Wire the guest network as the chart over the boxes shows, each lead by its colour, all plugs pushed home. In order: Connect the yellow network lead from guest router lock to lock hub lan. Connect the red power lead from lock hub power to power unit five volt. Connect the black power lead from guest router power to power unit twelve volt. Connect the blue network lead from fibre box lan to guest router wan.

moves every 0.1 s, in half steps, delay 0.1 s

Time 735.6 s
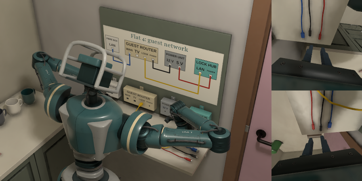C533 R558795568528595486543500590026e577730511 L425795651475595518441500419027e368721655

R497550492500516500500 L494552497500488500500
R498534496500510500500 L499536499500494500500e505528507
R497522497 L500522497500496500500e499528504
R500510500501502501500 L499510499e497520500
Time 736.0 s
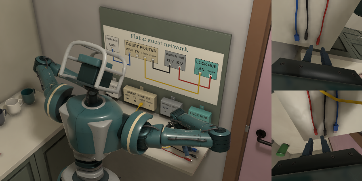C533 R558803567527595484551500586026e577731513 L424804650474595516447500415027e369725656

R500504500 L500504500e497508500
Le500502500
hold
hold
hold
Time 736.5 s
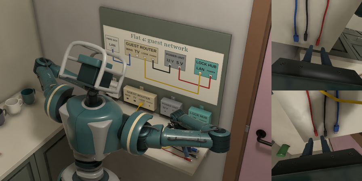C533 R558804567526595484552500586026e577732513 L424805650474595516447500415027e369728657

R500510500 L499510499
R499522499500502500500 L499522499500498500500
R499532499499504499500 L499532499
R500536500 L499536499
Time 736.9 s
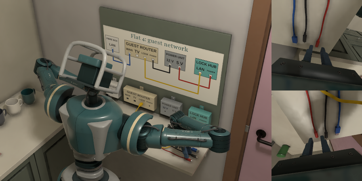C533 R558808567526595483553500585026e577733514 L424809650474595516448500415027e370730657

R500532500 L499532499
R500522500 L500522500
R500514500 L500512500
R499508499 L500506500
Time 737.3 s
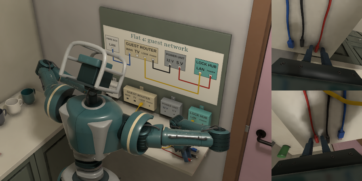C533 R558813567526595483553500585026e578734516 L423814650474595516448500415027e371732658

L500504500
hold
R500502500500500500474 L500502500500500500473
hold
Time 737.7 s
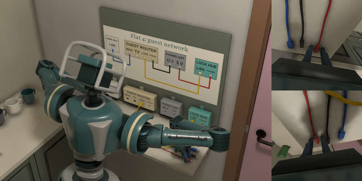C533 R558814567527595484553500585024e578735516 L423814650474595516448500415024e371732658

R499502499
hold
hold
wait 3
R499482504499492501500 L506482503500508500500
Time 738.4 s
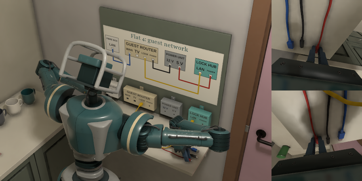C533 R558814567527595484553500585012e578735516 L423814650474595516448500415011e371732658

R498462511499484501500 L514462502500516500500
R495446517501476501500 L529446494500524500500
R494442519500470500500 L543442485499530501500e535462512
R491446516500466500500 L554446476500534500500e550460516
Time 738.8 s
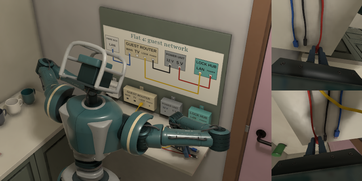C533 R557805570528595488540500591012e577732515 L428806649476595520436500423011e375727659

R488454513500464500500 L561454469500536500500e563466517
R486456512500464500500 L563458463500536500500e570468515
R486456512499466501500 L566458463500534500500
R487458515499466501500 L568458464500534500500
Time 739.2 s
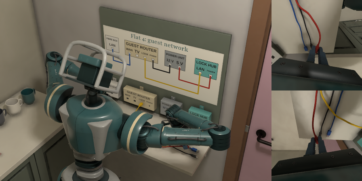C533 R554795573531595496514500599012e577729513 L441795642482595526418500443011e391719662

R485462513500464500500 L569462463499534499500
R488466516500464500500 L575466462499536499500
R490472520500466500500 L582472461500536500500e589474491
R490480523499466501500 L590480460500534500500e597480485
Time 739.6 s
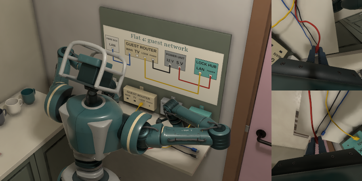C533 R551786576531595504487500599012e577726513 L457787634490595529406500467011e409713662

R490488523500468500500 L596488460499532499500e595490481
R491494525500470500500 L596496460499530499500
R491498525501470501500 L597498461500530500500
R494502524501472501500 L596500463500530500500
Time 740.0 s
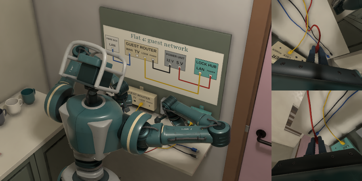C533 R549784581529595511464501593012e577725515 L478785625496595530401500490011e430712657

R496502526500472500500 L597502464500528497500
R503504530500472500500 L599504471500528497500
R514506532500472500500 L601506478500530500500
R531510534500472500500 L603510491500530500500
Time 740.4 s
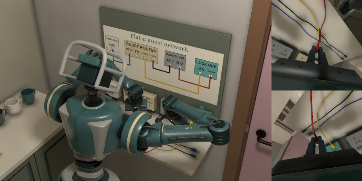C533 R549785587526595517444500583012e577725517 L500785618503595530401499512011e446715649

R546516536500472500500 L602514503500528497500
R559520540500472500500 L601518516500526497500
R566520541500474500500 L599522525500526497500
R570522542500474500500 L598522529501526499500
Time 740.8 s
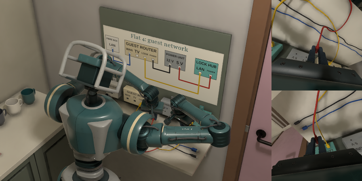C533 R560788596522595522428500569012e577728516 L522788619509595529405500532011e457721642

R567524542500476500500 L594522531501524499500
R551526539500480500500 L572526530501520499500
R536526532501484499500 L545528530501516499500
R520522526501488499500 L524524527501512499500
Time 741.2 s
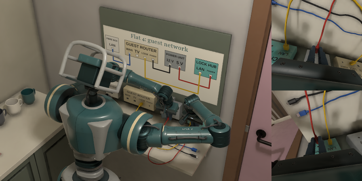C533 R573794605517595525418500557012e578729519 L540794625514595527412500548011e464728636

R509516517 L512516519500508497500
R505510510500496500500 L506510511
R502506504 L502506507
R501502501
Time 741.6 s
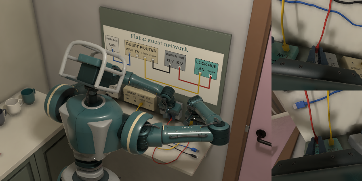C533 R575797608516595526415500552012e578730522 L543797628517595526415501552011e464730636

hold
R500500500
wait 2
R503500500 L500500503499502501500
R506498500 L499500507
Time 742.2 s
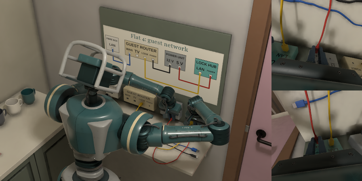C533 R575797608516595526415500552012e578730522 L543797628517595526415501552011e463730636

R510498498 L496502510499500501500
R511498499503500500500 L496500510
R510498501 L498500509500500503500
R507498504 L500500508
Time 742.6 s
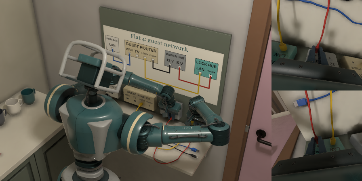C533 R577797608516595527415500552012e578730521 L542797630516596525415500553011e463730637

R506500508 L503500508
R505500510 L505500510
R503500508 L506500508
R505500507 L506500508
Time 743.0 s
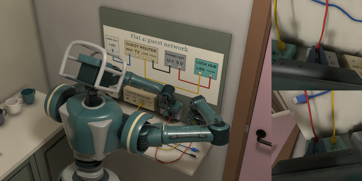C533 R578797609516595527415500552012e578730522 L543797632515596525415499553011e463731637

R506500508 L506500508
R506500511e499490513 L508500510
R508500512e499490513 L509500511
R509500514e500498508 L509500514
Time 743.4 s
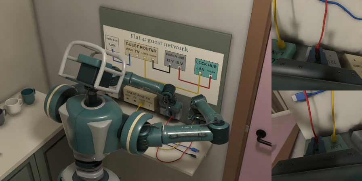C533 R579796610516595527415500552012e578729524 L543797633514596525415499553011e464732636

R509500517 L511500515
R511502518 L512500516
R511502518 L512502519
hold
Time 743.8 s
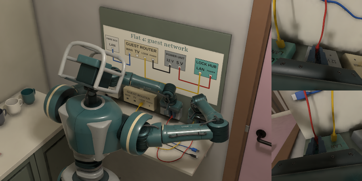C533 R580796611516595526415500553012e578729525 L544797634513596524415499553011e464732635

L509500514
R505500507 L505500507
R502500504 L503500503
R499500499 L501500499
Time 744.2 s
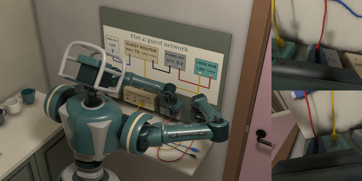C533 R580796612516595527415500552012e578729525 L544797634514596525415499553011e464732636

R497500497 L498500496
R497500497
hold
hold
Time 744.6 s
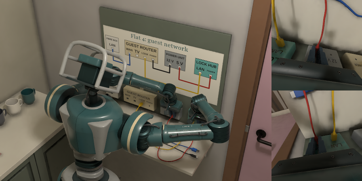C533 R580797612517595528415500552012e578729524 L544797634515596525415499553011e464731636

R497500497499498501510 L498500496499500499511
hold
hold
hold
R500498497500504500500 L499494499
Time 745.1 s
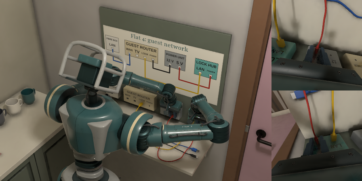C533 R579796611516595527414499552022e578729524 L544797634516596525415500553022e463731636

R498488493500510500500 L491478489500494500500
R495478487500518500500 L477462484501484501500
R491468483500526500500 L450458490501474501500
R489464479499532499500 L424464501500468500500
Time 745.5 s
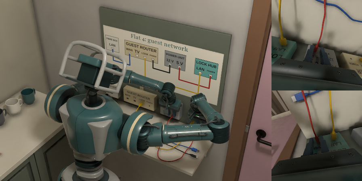C533 R579793609518595526420499560022e578728522 L540791631513596527411499546022e461726639

R487468475500534497500 L407478513500464500500
R484480470500536500506 L399490519499462501500
R484488467500536500500 L396494522499462501500
R483492468500536500500 L395494524500462503500e433474542
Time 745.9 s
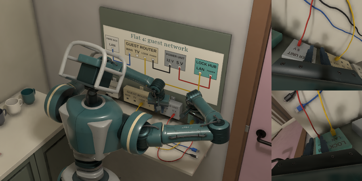C533 R576787603525595520439500579026e578727520 L520787634506596529402500520022e447720649

R483494468500536500500 L394496525500462503500e432476536
R481494467500536500500 L395498526501462501500
R483496465500536500500 L397500528500462500500
R486496465500536500500 L397498531499462501500
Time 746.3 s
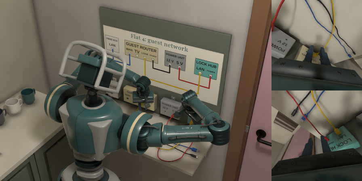C533 R572786597529595513459500591028e578727519 L500786639498595530400500496022e436716655

R486496465499536501500 L397500533500462503500
R487498464499536501500e498494493 L400502533500462503500
R490500464500536500500 L400500533500462500500
R491500462500536500500 L398500532500462500500
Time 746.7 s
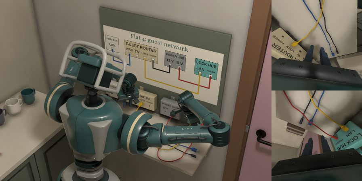C533 R569785588531595504489500599028e577726516 L475786647489595528407499464022e412715662

R490500461500536500500 L400500530500462503500e407498505
R491502462500536500500 L400500530500462503500e408500497
R493506464499534501500 L401500532501462501500e402506492
R493514466499534501500 L402508530501462501500e403514488
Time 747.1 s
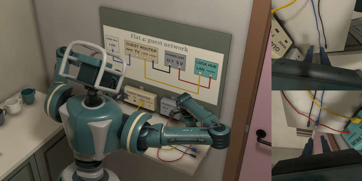C533 R567786581531595496513499599028e577727513 L456786652482595525419499442022e396715662

R491532471499536499500 L409524529501464501500e413526486
R493548478499536499500 L425544524499468501500e433530488
R495558487500530500500 L451562512499474501500
R498558493500524500500 L476564505501482501500
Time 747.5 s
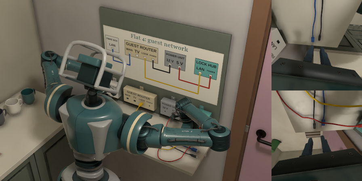C533 R565794574528595487542500591028e577730513 L435793659475595518439499421022e376722659

R500550497500518500500 L493554502501490501500
R500536500500512500500 L499538501500494500500
R500522500501508501500 L500524500
R499512499 L500512500
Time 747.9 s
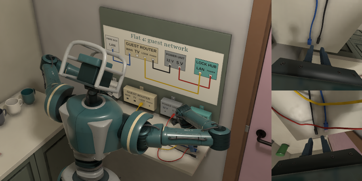C533 R565803573526595483553501585028e578732516 L433803659473595516445499416022e377726660

R499504499500502500500
R500502500
L500500500
hold
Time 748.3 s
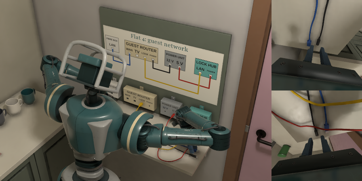C533 R565804573526595483555501584028e578732516 L433804659473595516446499416022e378727660

hold
R500510500 L500512497
R500520500 L498522496
R501530501501498499500 L497532497501498499500
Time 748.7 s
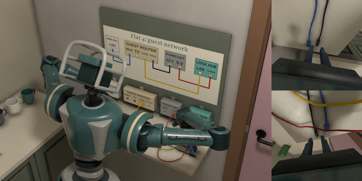C533 R565806573525595483555501584028e578733516 L433806659474595516446499416022e378727660

R501536501 L497538497
R500532500 L499534499
R500522500 L500524500
R500512500 L500514500
